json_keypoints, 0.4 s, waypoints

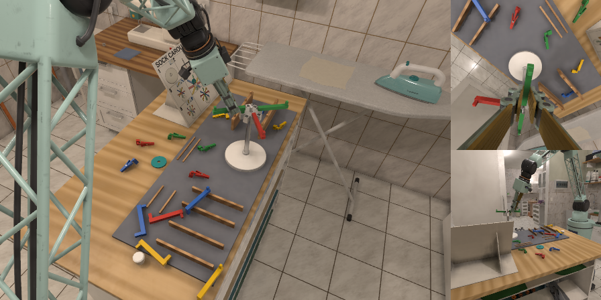R 860 -94 1107, 24 -36 -90, 88 47 4, 12. Base. Camera 70 -247 1726, 68 15 -72, 24 -97 3
{"arm": {"points": [831.7, -50.7, 1215.5, 846.2, -101.0, 1106.4, 874.2, -86.1, 1107.8]}, "base": [0.0, 0.0, 0.000]}

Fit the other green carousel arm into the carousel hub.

{"arm": {"points": [832.1, -50.8, 1205.5, 852.0, -98.5, 1096.7, 869.6, -89.1, 1097.7]}, "base": [0.1, 0.0, 0.000]}
